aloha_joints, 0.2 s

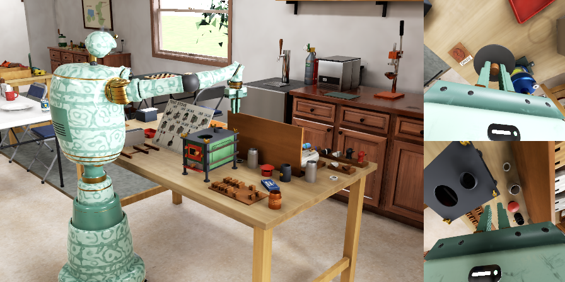R joints 106 47 -97 47 134 -117 141, 571 -478 319, 0 0 -100, 98 -20 0, 14. L joints 97 54 -106 56 -110 94 -74, 546 500 198, 0 1 -100, -74 -67 -1, 19. Torso joints 379. Base. Camera -1066 -1968 872, 67 68 -31, 71 -70 0
[1.695, 0.935, -1.848, 0.981, -1.917, 1.641, -1.298, 0.17, 1.844, 0.817, -1.693, 0.819, 2.344, -2.045, 2.461, 0.13, 0.379, 0.000, 0.000, 0.000]

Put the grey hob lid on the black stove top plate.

[1.737, 0.933, -1.867, 1.196, -1.943, 1.636, -1.149, 0.00, 1.845, 0.821, -1.693, 0.825, 2.345, -2.046, 2.463, 0.13, 0.379, 0.000, 0.000, 0.000]
